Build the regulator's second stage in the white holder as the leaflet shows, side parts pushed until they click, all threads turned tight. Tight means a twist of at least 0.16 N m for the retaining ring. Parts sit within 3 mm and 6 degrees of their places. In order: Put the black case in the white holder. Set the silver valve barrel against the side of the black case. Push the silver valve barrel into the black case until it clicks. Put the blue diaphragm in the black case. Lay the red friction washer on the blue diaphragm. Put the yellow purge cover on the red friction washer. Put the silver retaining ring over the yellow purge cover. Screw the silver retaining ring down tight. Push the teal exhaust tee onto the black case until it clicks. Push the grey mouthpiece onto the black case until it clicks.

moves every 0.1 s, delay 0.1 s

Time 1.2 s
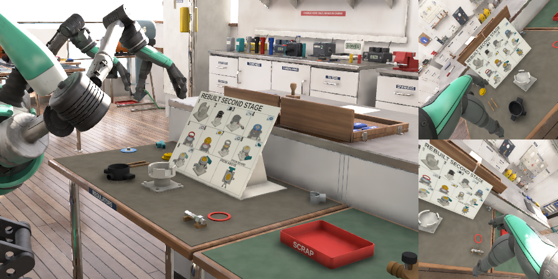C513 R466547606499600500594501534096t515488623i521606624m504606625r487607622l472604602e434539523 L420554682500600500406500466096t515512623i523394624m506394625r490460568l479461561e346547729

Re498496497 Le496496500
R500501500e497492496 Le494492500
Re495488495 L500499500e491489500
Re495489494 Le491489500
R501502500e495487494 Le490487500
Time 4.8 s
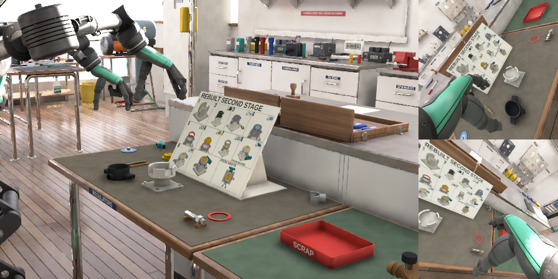C513 R466548606499600500594501534096t515488623i521606624m504606625r487607622l472604602e423504514 L422572683500600500400500499083t515501625i524404626m506403625r490460566l479461559e325519728

L504545503500526500500t500505499i500498499m500499500r500500501l500500501
L504545503500526499500e510505500
L504546503500525499500
L504544503500525499500i500499500
L503543502500523500500t500501500
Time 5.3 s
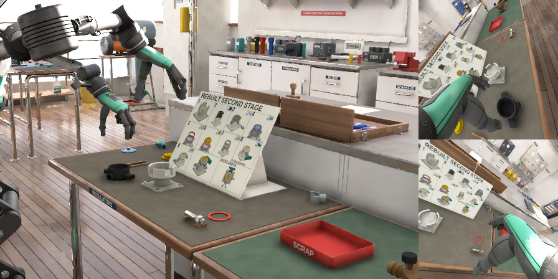C513 R466548606499600500594501534096t515488623i521606624m504606625r487607622l472604602e423505514 L424595684500600500409500542082t515501624i524405625m506405625r490460566l478461560e328523728

L503538502500519500500
L502528501500511499500
L501516500500505499500
L499507500
hold
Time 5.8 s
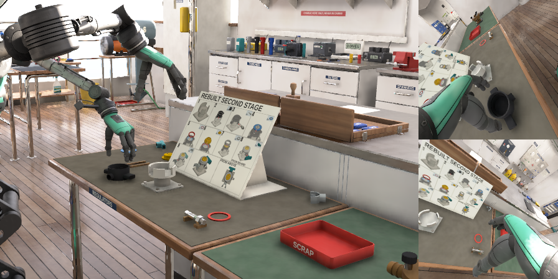C513 R466548606499600500594501534096t515488623i521606624m504606625r487607622l472604602e423505514 L425612685500600500423500564083t515502624i524404625m506405625r490460566l478461560e336528727

hold
hold
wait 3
L500498500
hold
hold
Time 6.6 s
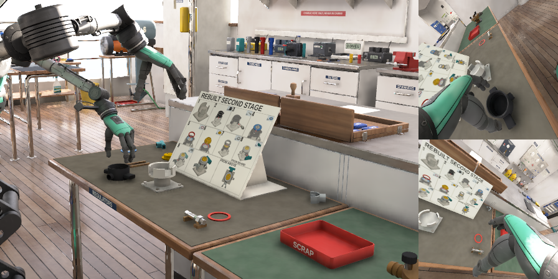C513 R466547606499600500594501534096t515488623i521606624m504606625r487607622l472604602e423505514 L425612685500600500423500564083t515502624i524404625m506405625r490460566l478461560e336528727

hold
L499505498
L499511497
L499517498
L499519499
L499516500
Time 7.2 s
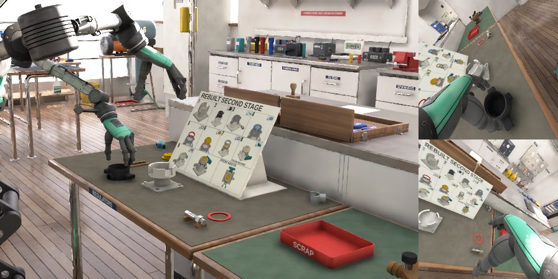C513 R466547606499600500594501534096t515488623i521606624m504606625r487607622l472604602e423505514 L425616684500600500423500564083t515502624i524404625m506405625r490460566l478461560e337529727

L500509500
L500503500
hold
hold
hold
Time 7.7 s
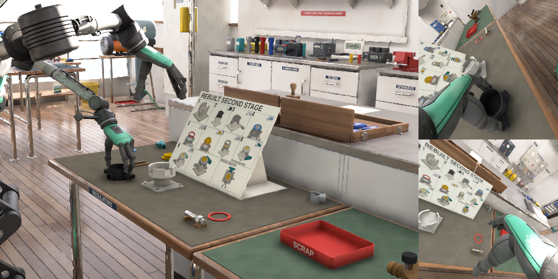C513 R466547606499600500594501534096t515488623i521606624m504606625r487607622l472604602e423505514 L425620684500600500423500564083t515502624i524404625m506405625r490460566l478461560e338531727

hold
Lt500494500i500506500m500505500
hold
Lt500494500i500506500m500505500
Lt500494500i500506500m500505500
Lt500494500i500506500m500505500
Lt500499500i500501500m501505500
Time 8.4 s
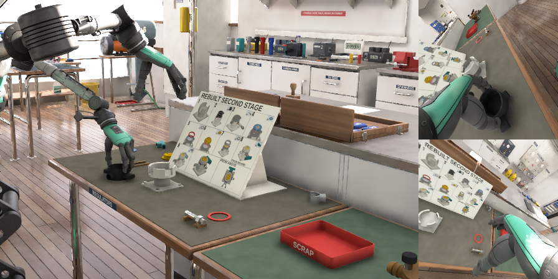C513 R466547606499600500594501534096t515488623i521606624m504606625r487607622l472604602e423505514 L425620684500600500423500564069t515496624i524412625m506411625r490460566l478461560e338531727

Lt500494500i500503500m500502499l500500499
Lt501482500i499508500m500506499r500500497l501500498
Lt501471497i499514499m500511498l501500497
Lt502469496i499516499m500514498r500500497
Lt502469496i499517499m500515498r500500497l501500497
Lm500516498r500500497
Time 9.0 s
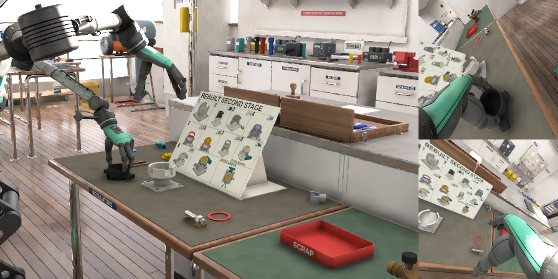C513 R466547606499600500594501534096t515488623i521606624m504606625r487607622l472604602e423505514 L425620684500600500423500564065t515493624i524413625m506413625r490460563l479461557e338531727

Li498517499r500500497l500500498
Lm500515498r500500497l500500498
hold
L500499500r500499497l500499498
L500495500
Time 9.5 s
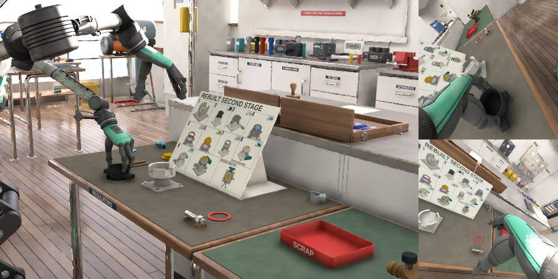C513 R466547606499600500594501534096t515488623i521606624m504606625r487607622l472604602e423505514 L425620684500600500423500564065t515493625i524414625m506413625r490460559l479461554e338531727

L500488500e498491501
L502473499500498501500r499499499l500499499e494487502
L505459497500495501500e493485502
L512455493499489501500e497485501
L520460490497482501500r500498499l500499499e506486499
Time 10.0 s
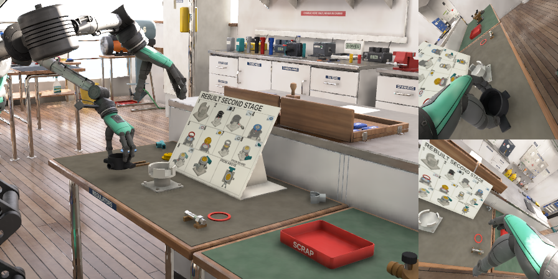C513 R466548606499600500594501534096t515488623i521606624m504606625r487607622l472604602e423505514 L426609684500600500420500561065t515493625i524414625m506413625r490459557l478459552e337527727

L528473486496475502500e519487496
L533485484495470502500
L535494483495468501500
L535497482494467500500
L535496482494467499500
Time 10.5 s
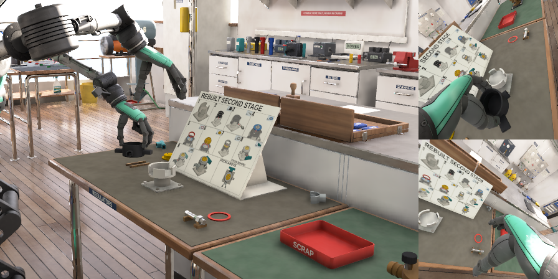C513 R466547606499600500594501534096t515488623i521606624m504606625r487607622l472604602e423504514 L441599676499600492402500519065t515493625i524414625m506413625r490457556l478458551e346522725

L535495482495467499500
L534494482495468499500e537505482
L533494482495468498500e537505479
L529497484496471497500e534506478
L524501486497476497500
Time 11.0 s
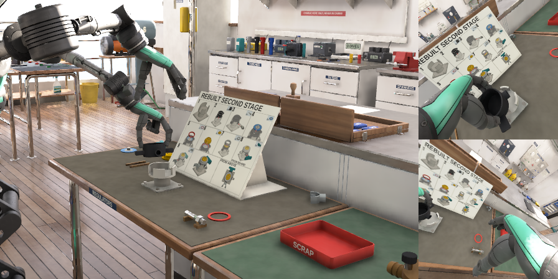C513 R466547606499600500594501534096t515488623i521606624m504606625r487607622l472604602e423504514 L458596667507599484406501465064t515493625i524414625m506413625r490457556l478458551e363524717

L514506492498485499500
L506508497
L500506500
R499499500
hold
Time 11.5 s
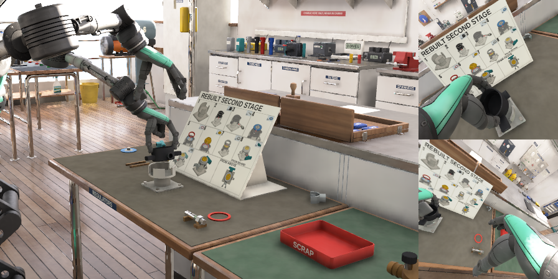C513 R466547606499600500594501534096t515488623i521606624m504606625r487607622l472604602e423504514 L463599664511598484414501449064t515493625i524414625m506414625r490457556l478458551e371528711

hold
hold
L500501499499500499500
L499501498
L498502498498500500500
L498502498t503469495
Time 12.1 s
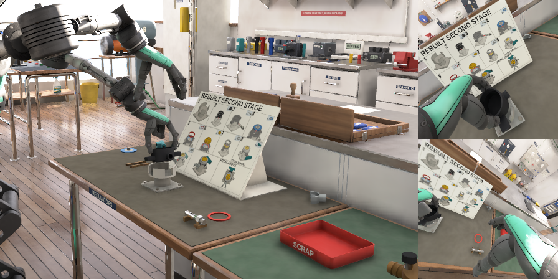C513 R466547606499600500594501534096t515488623i521606624m504606625r487607622l472604602e423504514 L463599664512598483414502449064t515493625i524414625m506414625r490457556l478458551e371528711

L499504499499500500500
L500505499
L500507499
L500506500
L498504502
